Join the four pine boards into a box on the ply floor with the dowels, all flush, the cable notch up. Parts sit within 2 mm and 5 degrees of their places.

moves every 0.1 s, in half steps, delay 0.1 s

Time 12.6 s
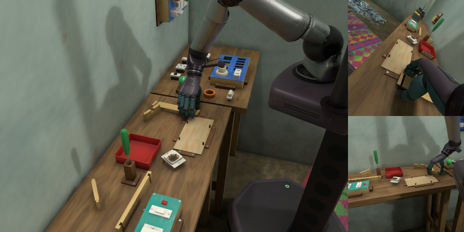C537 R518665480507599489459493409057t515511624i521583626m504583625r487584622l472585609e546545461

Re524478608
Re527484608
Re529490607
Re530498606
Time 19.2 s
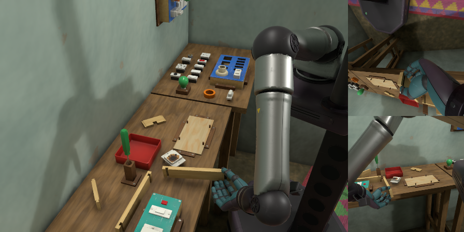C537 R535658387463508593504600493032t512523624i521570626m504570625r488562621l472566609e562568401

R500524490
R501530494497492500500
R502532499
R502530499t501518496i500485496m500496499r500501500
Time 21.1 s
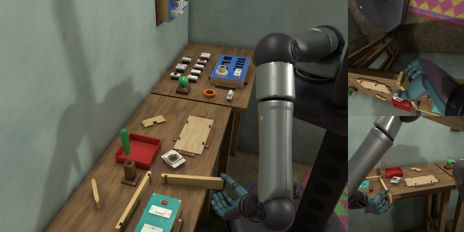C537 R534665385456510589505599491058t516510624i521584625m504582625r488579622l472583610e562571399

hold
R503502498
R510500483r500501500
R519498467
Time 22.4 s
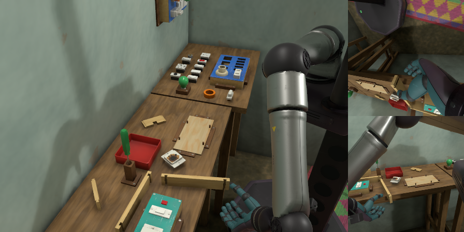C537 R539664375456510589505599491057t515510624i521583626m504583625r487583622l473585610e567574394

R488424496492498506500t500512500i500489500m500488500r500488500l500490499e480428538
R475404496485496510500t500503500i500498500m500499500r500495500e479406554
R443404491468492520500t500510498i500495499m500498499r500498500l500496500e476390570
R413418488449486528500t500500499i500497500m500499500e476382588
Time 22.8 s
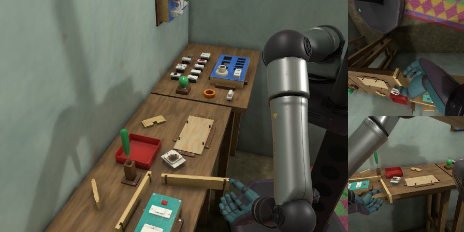C537 R536652374454514588502599485037t515521624i521574626m504573625r487571622l473574609e566562399

R390444486434484532500t500507499i500492499m500495500e471388601
R382466488426482530500t500498501i500499500m500498500e468402611
R384482496420482522500t500506499i500497499
R393488504417482514500t500498501i500502500
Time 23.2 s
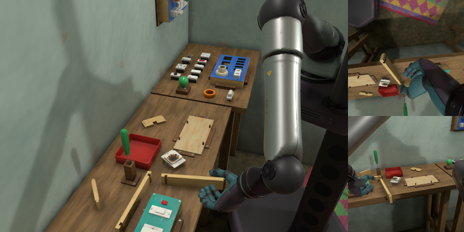C537 R518644372443535575489587451028t515525624i521568625m504569625r487571622l473572610e563546413

R416490520415484501500
R442492536416486488500
R476492553417490475500
R507494566421494465500t500499500
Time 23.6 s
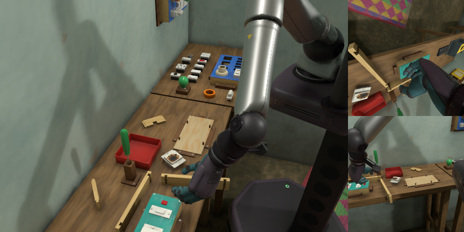C537 R504644374438563547494555417030t515524624i521569625m504570625r487571622l473572610e559534435

R535496571430498459500e471484696
R553500568436502457500e463516702
R557506557446504462500
R554512545457506467500
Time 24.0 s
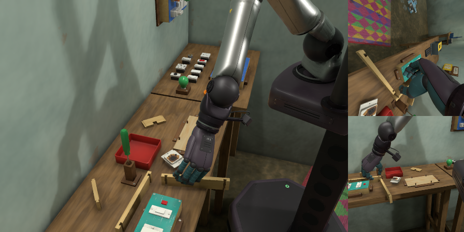C537 R509644384455588516503520402031t515524624i521569625m504570625r487571622l473572610e557531461

R545518529470504475500
R535526519480504482500
R523528508
R517530503
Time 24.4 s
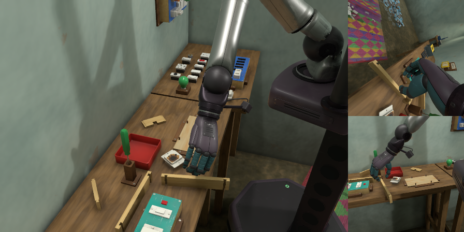C537 R515646389468595501502502400031t515524624i521569625m504570625r487571622l473572610e554536474

R512526499499500498500
R510520498
hold
hold
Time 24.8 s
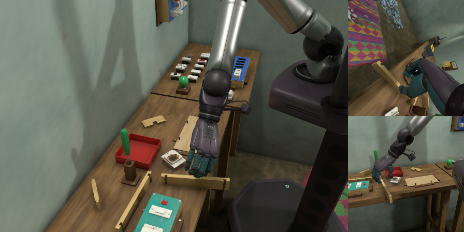C537 R516649389469595500502501400031t515524624i521569625m504570625r487571622l473572610e553536473

hold
R506522498
R504538499501502502500
R504556499
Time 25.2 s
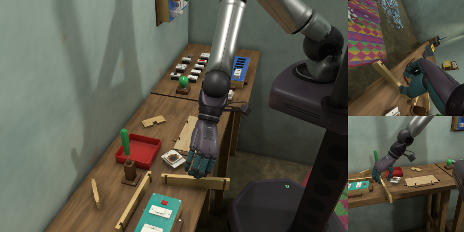C537 R516651390469595500502501400031t515524624i521569625m504570625r487571622l473572610e553537471

R506566498502502499500
R509566499
R512562499
R512548499501500502500
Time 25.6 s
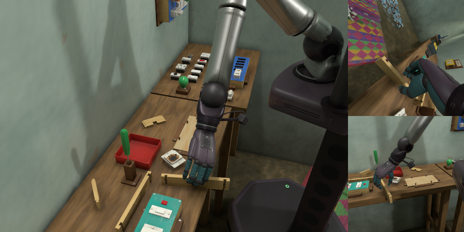C537 R515660390470595501501501400031t515524624i521569625m504570625r487571622l473572610e551538461

R513536498
R513526498
R513518498500500500500
hold
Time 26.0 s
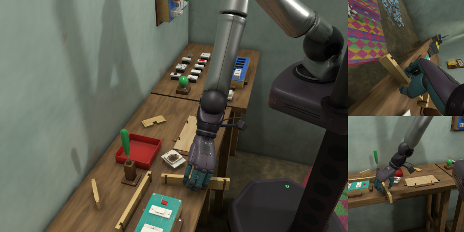C537 R515664390469595501501501400031t515524624i521569625m504570625r487571622l473572610e551538455

hold
hold
Rt500505500i500496500m500496500r500494500l500496500
hold
Rt500505500i500496500m500496500r500494500l500496500
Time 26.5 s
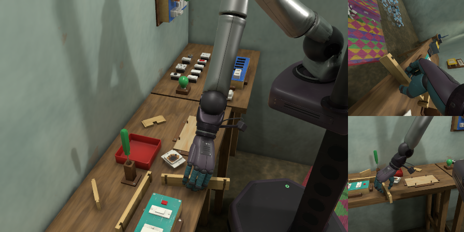C537 R515664390469595501501501400024t515527624i521566625m504567625r487566622l473569610e551538455

Rt500505500i500496500m500495500r500494500l500495500
Ri500496500r500494500l500495500
Rt500504500i500496500m500495500r500494500l500494500
Rt500504500i500496500m500495500r500494500l500494500
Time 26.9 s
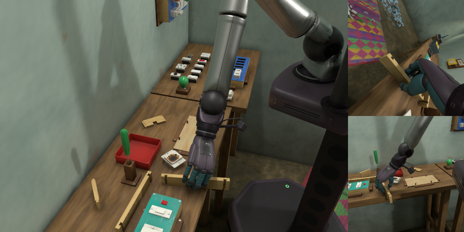C537 R515664390469595501501501400015t515532624i521562625m504561625r487559622l473563610e551538455

Rt500504500i500496500m500495500r500494500l500494500
Rt500505500i500496500m500495500r500494499l500494500
Rt499500500i501500500m500495500r500495499l500494500
Rt500505498i500498499m500499499r500498499l500497500
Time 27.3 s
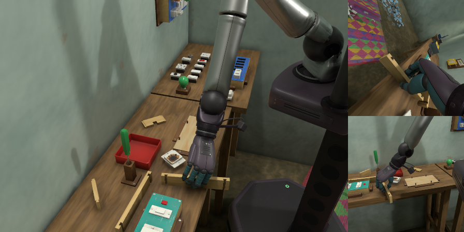C537 R515664390469595501501501400009t515533625i521559626m504556626r487553622l472556610e551538455

Rt501514495i500495498m500499498
Rt502522492i499491497m500497498
Rt502522492i499488496m500495498r501498499
R513504498r501497499
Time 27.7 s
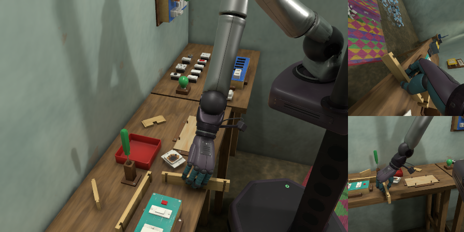C537 R515664390469595501501501400007t516537624i521560625m504557625r487554622l472555610e551538455

R514488500500502500500i500487495
R517466503499504498500t501519492
R516434509495508496500
R515408519491514494500
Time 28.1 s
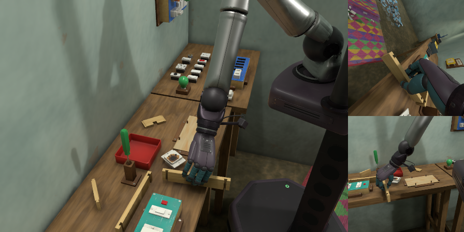C537 R515659390470595500499500400006t516536624i521559625m504556625r488553622l472555610e553535461

R518396536484526491500
R522400553478540489500
R528430564475552486500
R530460567474558487500
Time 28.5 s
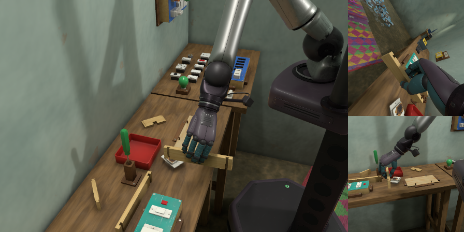C537 R516643397474596496483491402006t516536624i521559625m504556625r488553622l472555610e560529474

R527484569476562490500
R522494570480566492500t500520493
R519498572485568496500
R518500571489570498500
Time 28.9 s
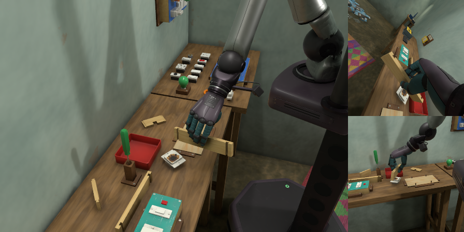C537 R520639410478597491446480418007t516536624i521559625m504556625r488553622l472555610e576516466

R517500569494572499500
R515500567500572497500
R516498565505570497500
R516498562508570494500
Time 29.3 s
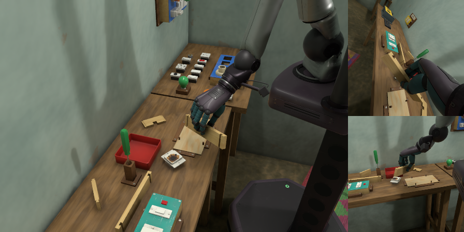C537 R522639422477597498419480446007t516536624i521559625m504556625r488553622l472555610e584511456

R517500559511568492500
R516500557515568490500
R515502556518566487500
R514510551520566486500
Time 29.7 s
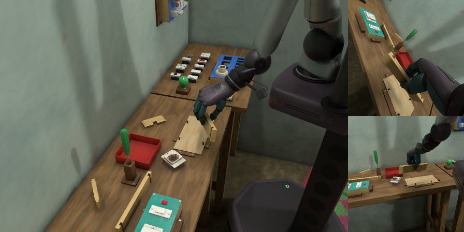C537 R525639434485598513403488479007t516536624i521559625m504556625r488553622l472555610e592509446

R513526547520560486500
R512546541519554485500e465538422
R507562534517544486500t499520492m501494497
R504568527514536488500
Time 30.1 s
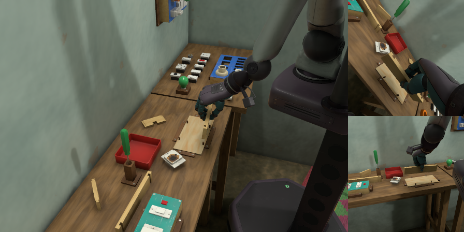C537 R527645442499597526400497509007t516536624i521559625m504556625r488553622l472555610e590513434

R504560519510524490500
R504548512507516493500
R503536505
R503528500502504499500
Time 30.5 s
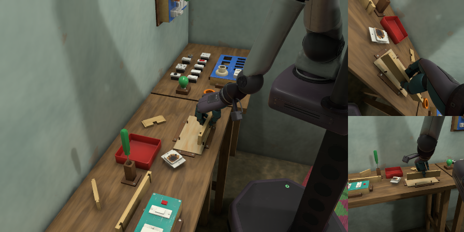C537 R528654445507595530402501520006t516536624i521559625m505556625r488553622l472555610e583520427

R503520498
R503512498
hold
hold
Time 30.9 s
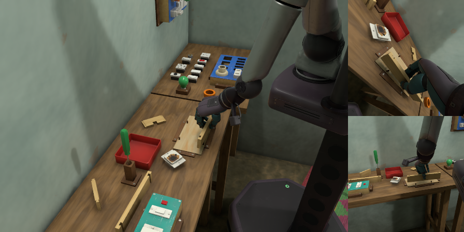C537 R528656445507595531402501521006t516536624i521559625m505556625r488553622l472555610e581522425

R502502499
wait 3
R500502497499496498500
R499504498498492497500
R500504500497490495500
